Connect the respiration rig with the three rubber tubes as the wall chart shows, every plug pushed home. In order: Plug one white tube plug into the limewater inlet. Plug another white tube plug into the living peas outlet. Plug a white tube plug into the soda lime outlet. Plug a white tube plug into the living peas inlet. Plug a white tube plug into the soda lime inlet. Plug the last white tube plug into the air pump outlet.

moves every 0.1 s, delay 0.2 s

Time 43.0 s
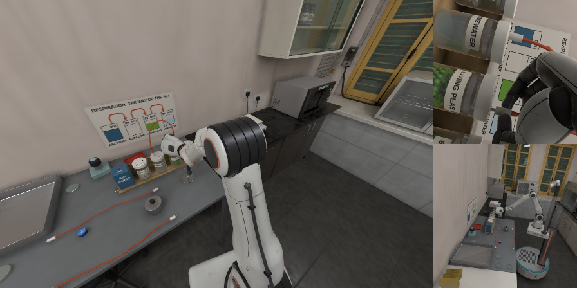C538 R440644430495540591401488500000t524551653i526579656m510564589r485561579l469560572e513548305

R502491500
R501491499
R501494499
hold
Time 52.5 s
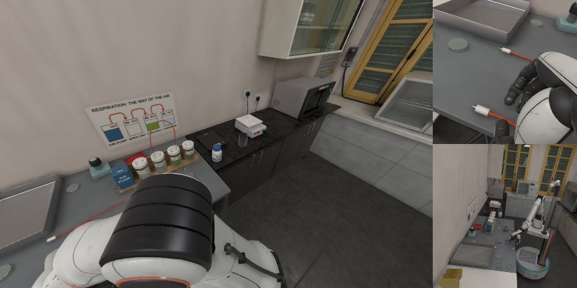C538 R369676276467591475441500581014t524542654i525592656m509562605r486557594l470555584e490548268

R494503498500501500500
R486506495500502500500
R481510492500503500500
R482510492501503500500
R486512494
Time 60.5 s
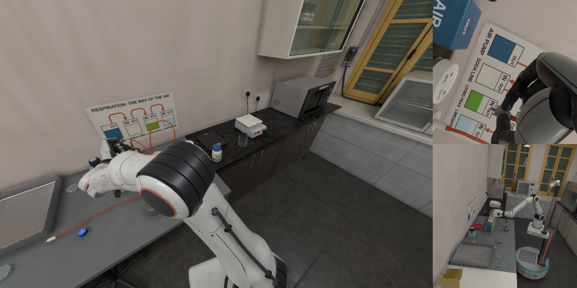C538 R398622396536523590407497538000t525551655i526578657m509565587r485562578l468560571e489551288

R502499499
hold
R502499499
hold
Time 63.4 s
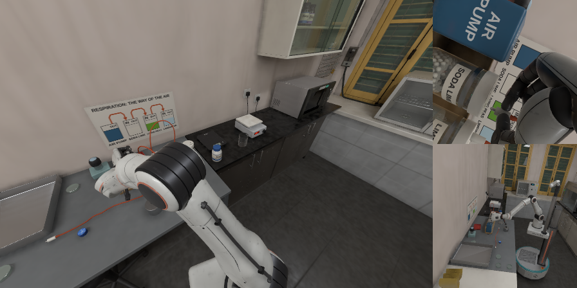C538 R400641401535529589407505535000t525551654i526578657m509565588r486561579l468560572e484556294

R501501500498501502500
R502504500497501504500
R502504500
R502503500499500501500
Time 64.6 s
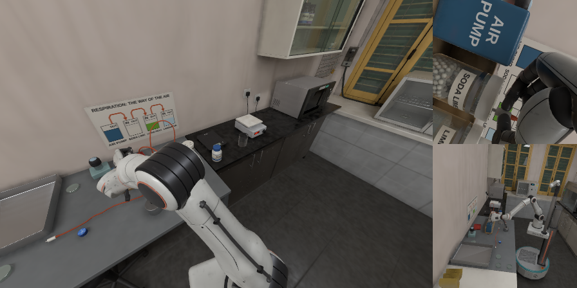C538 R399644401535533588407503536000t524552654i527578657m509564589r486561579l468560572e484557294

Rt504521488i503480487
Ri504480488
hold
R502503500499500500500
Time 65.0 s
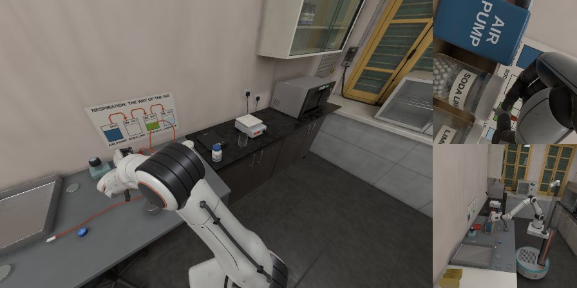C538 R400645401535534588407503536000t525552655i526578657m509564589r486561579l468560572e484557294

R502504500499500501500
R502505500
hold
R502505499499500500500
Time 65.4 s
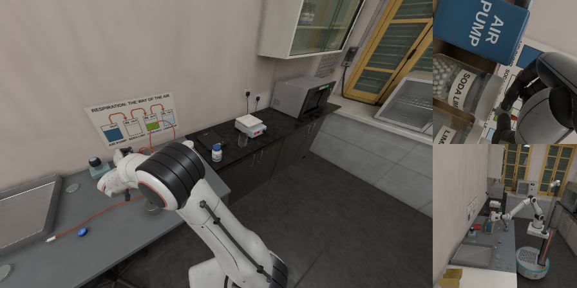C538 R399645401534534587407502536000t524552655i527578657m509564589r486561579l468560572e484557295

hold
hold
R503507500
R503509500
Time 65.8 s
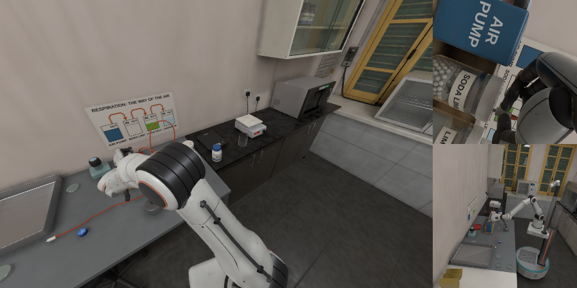C538 R399645401534535587407502536000t524552654i527578657m509564589r486561579l468560572e484557295

hold
R503508500
hold
hold
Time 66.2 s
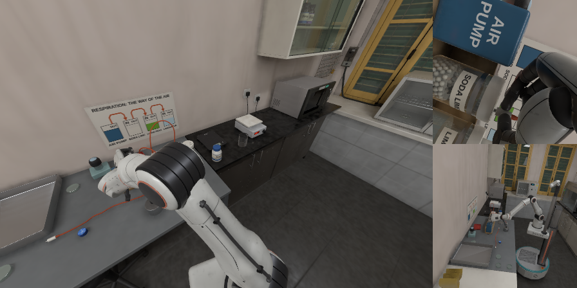C538 R399645401534535587407502536000t523552654i527579657m509564589r486561579l468560572e483557295

R504508499501500502500
R505509498502500505500
Rt506521488
R503506499
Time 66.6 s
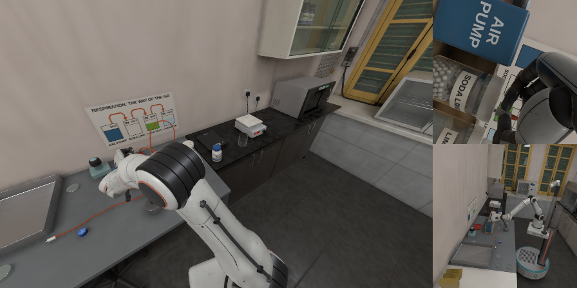C538 R400646401532535588407497535000t524552654i527579657m509564589r486561579l468560572e484557295

hold
hold
R502503499
R501501499
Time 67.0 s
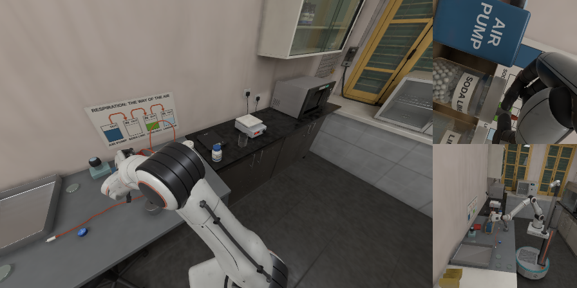C538 R400646401532535588407496536000t524552654i527579657m509564589r486561579l468560572e484557295

R501500499
R501498499
hold
R501498499t505520489i503481489
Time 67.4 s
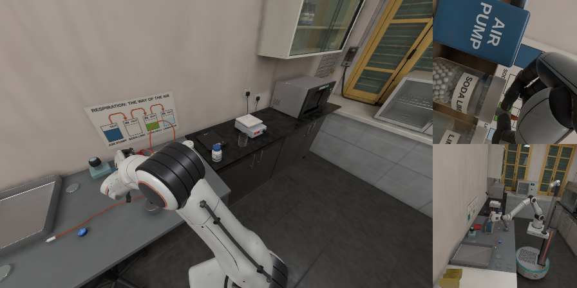C538 R400646401532535588407497536000t525552655i527578657m509564589r486561579l468560572e484557294

R501500499t505516492i502485492m500501499l500500499
R501502499t504511494i501490494m500501498r500501498l500501499
Rt504513494i502489494m500501499r500501499
Rt504515493i502487493l501500500
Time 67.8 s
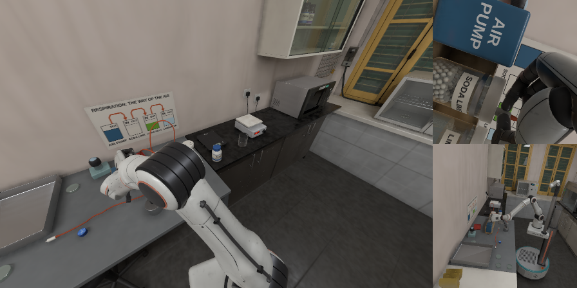C538 R400646401532534588407497536000t525552655i527578657m509564588r486561578l468560571e484557295

Rt505517491i503485492m500500501r500500501l501499501
Rt505519490i503483490
Rt505521489i504482489
Rt504522488i502480487
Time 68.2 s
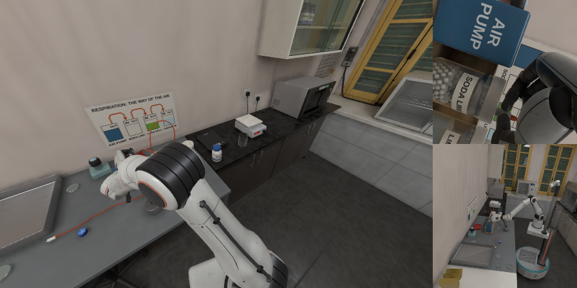C538 R400646401532534588407497536000t525551655i528578657m509565588r486562579l468560572e484557295

Rt504522488i500479486
Ri504481488
hold
hold
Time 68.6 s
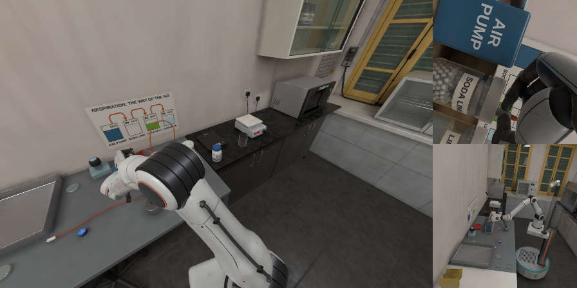C538 R400646401532535588407497536000t525552655i527578657m509565588r486562579l468559572e484557295

hold
hold
Rt504517491i502485491
R501500499t502506497i501495497
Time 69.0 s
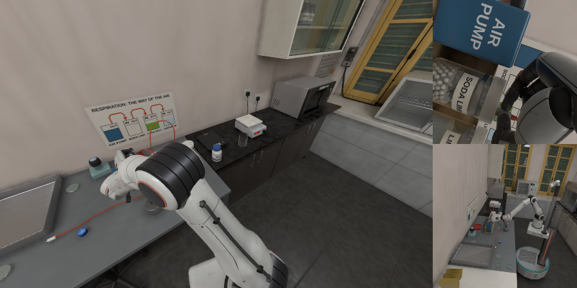C538 R400646401532535588407497536000t525552655i527578657m509565588r486562579l468559572e484557295

R501499500t500499500i501500500
R501498498i501501500
R496495487t500498500i500502500
R490491474502498501500t501498500i500503500
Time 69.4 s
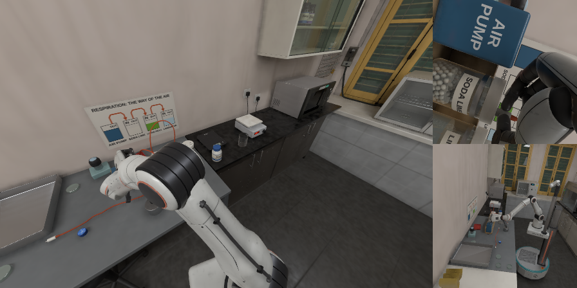C538 R400646400532535588407497536000t524550655i527579657m509565588r486562579l468559572e484557294

R483485469505493503500t500494500i499507500m500499503r500499502l500499502
R482482472507488505500t500490500i498511499m500498509
R488483475507485505500t500493500m500497510r500497508l501497507
R498487475507483505500t500497500m500498511r500498505l501499504
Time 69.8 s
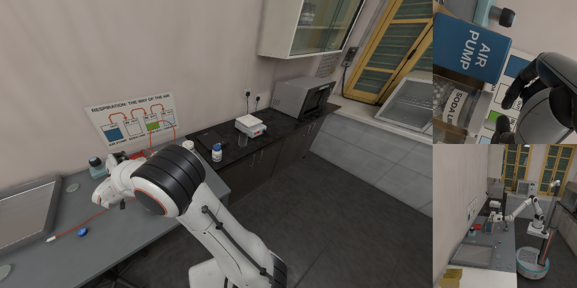C538 R393642391525531592404493528007t524546655i526584657m509564590r486561580l468559573e484555291

R513491472505482504500m500500508r500498509l502498508
R527495469503481503500r500499507l501499506
R538497468500482503500m500500503r500499507
R544499467498482503500r500500503l500500502
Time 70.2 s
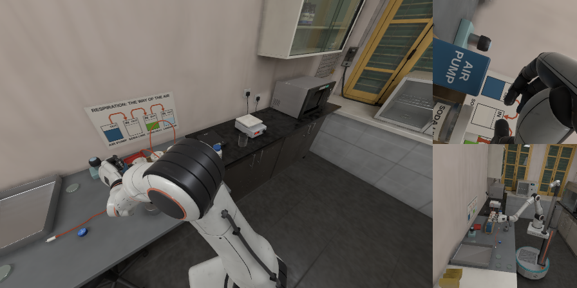C538 R393636379499524597401485502014t524541655i525591656m509562603r486558589l469556580e493549286

R545500467496482503500m500500501r500499501l501500501
R542501470494483503500
R529500482493484502500
R519499494492485502500
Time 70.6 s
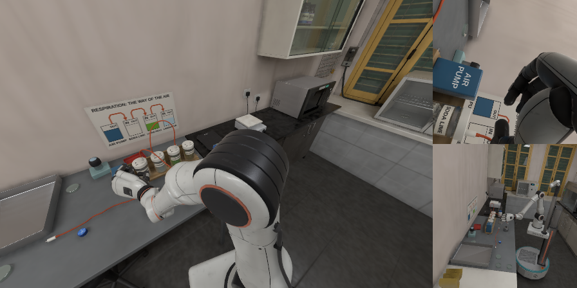C538 R411636362467527590406479473014t524541655i525592656m509562605r486557594l470556584e517540279

R520500503491486501500
R527501507491487499500
R537503510491490497500
R547506513491493494500
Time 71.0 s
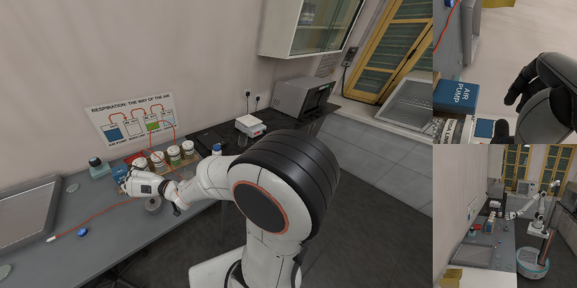C538 R419637360448537577415473456014t524541655i525592656m509562605r486557594l470556584e525538277

R552510512491496492500
R553512508491498490500
R551514502490498488500
R550515496489499486500
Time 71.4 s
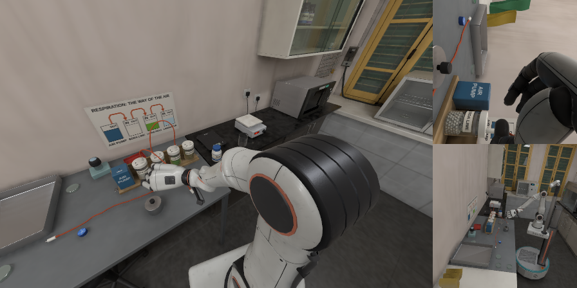C538 R439641363446551567416475451014t524541655i525592656m509562605r486557594l470556584e530538274

R547516490489499484500
R542516485489498483500
R535516493490497482500
R527516508491496482500
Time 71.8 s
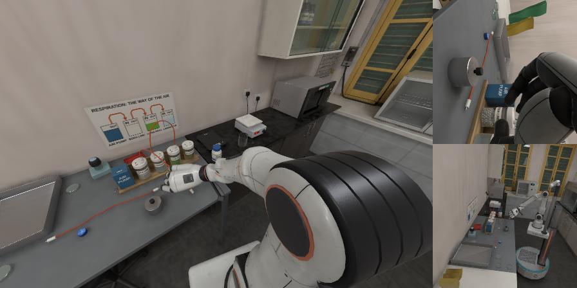C538 R460649358455570555414484451014t524541655i525592656m509562605r486557594l470556584e532538267

R519517520491495482500
R513518523492494482500
R507519520493493483500
R502520515494493484500
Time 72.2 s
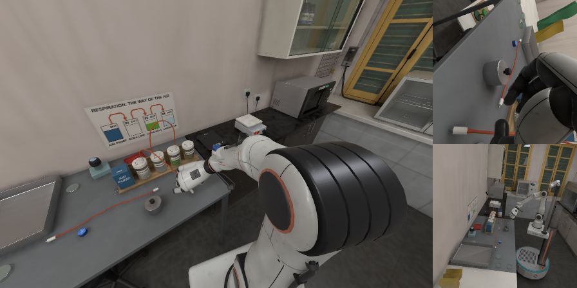C538 R469656362468584544416497445014t524541655i525592656m509562605r486557594l470556584e531538273

R499518510496493486500
R498516507497494489500
R498512505498496492500
R499509503499497494500
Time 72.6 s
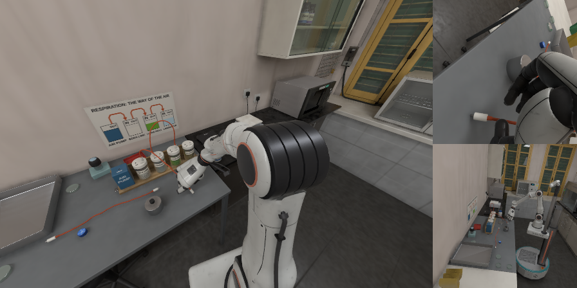C538 R470665367483593534424509436014t524541655i525592656m509562605r486557594l470556584e526540288

R500504502500498496500
R500501501
hold
hold
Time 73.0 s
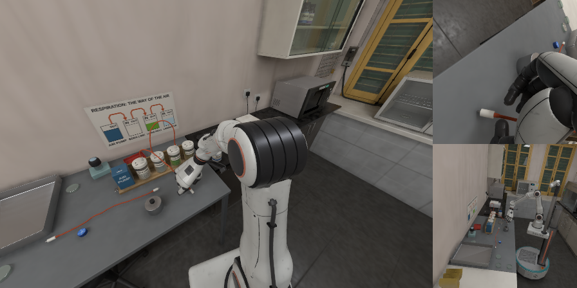C538 R470669369489594531428514433014t524541655i525592656m509562605r486557594l470556584e523542294

R501500499
R502506497501497501500
R503514495502493503500
R503519495502492503500
R502519497502492503500
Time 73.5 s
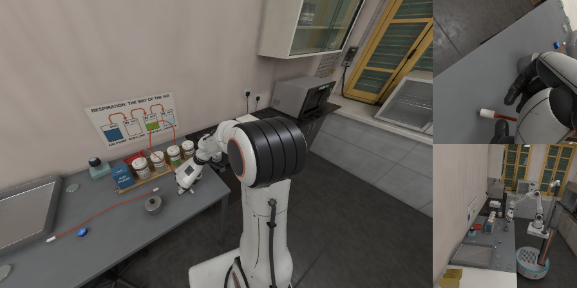C538 R470670369488594532429514431014t524541655i525592656m509562605r486557594l470556584e523542295

R500516500501495502500
R498513502501497501500
R497508503
R497505503
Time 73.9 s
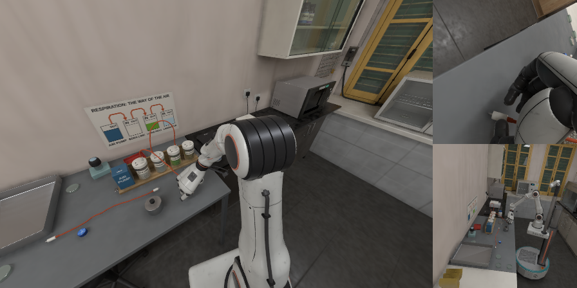C538 R470679368481593532436513424014t524541655i525592656m509562605r486557594l470556584e522545301

hold
hold
hold
hold
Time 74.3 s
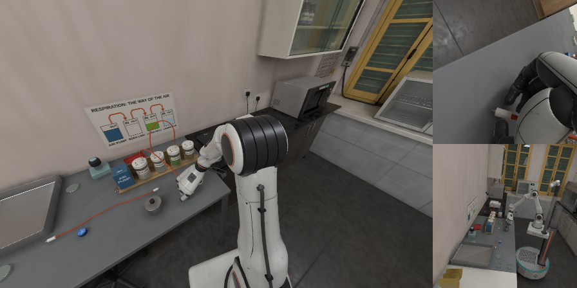C538 R468681369481593533437513424014t524541655i525592656m509562605r486557594l470556584e521545303

R500499500
hold
hold
hold
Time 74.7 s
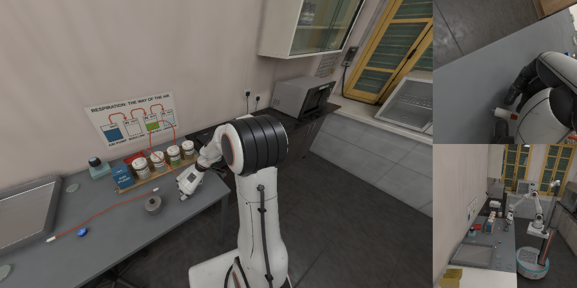C538 R468681369481592533437514424014t524541655i525592656m509562605r486557594l470556584e521545303

Rt500505500i500495500
R502498500
Ri500495500
Rt500502500i500495500
Rt500502500i501495500
Rt500503500i501495500
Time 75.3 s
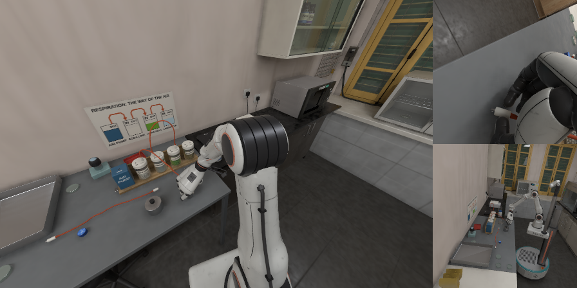C538 R469681369481592533437514424007t524546655i525587656m509562605r486557594l470556584e521545303

Rt500503500i501495500
Rt500504500i500495500
Rt500502498i500497498
Rt502510495i502490494m500500496r500501497l500500498
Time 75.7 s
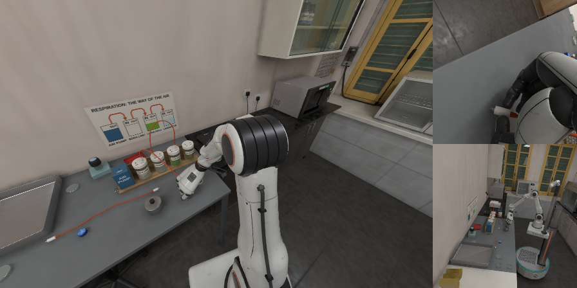C538 R469681369481592533437514424002t524549655i526581657m509562605r486557594l470556584e521545303

Rt502518490i503483489m500499495r500500496l500500496
Rt503520490i504482489r500500496l501500496
Rt503520490i504481489m500500495r500500496l501501496
Rt503520491m500500495r500500496l501501496
